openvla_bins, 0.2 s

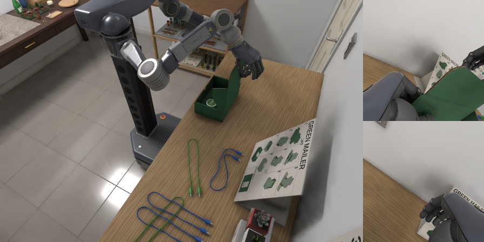R 269 -200 866, 12 61 78, 88 30 -37, 47, tips 15 16 124, 21 78 126, 4 78 126, -12 78 121, -27 81 110. L 287 -236 1029, -46 81 -37, -87 -34 35, 4, tips 15 -29 124, 20 -48 125, 3 -48 126, -12 -53 120, -28 -49 109. Base. Camera 848, -5 -63 -77

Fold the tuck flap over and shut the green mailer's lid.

136 107 144 122 126 129 127 128 128 128 128 128 128 128 128 128 128 128 128 128 128 128 128 128 128 128 128 128 0 128 128 128 128 128 128 128 128 128 128 128 128 128 128 128 128 128 128
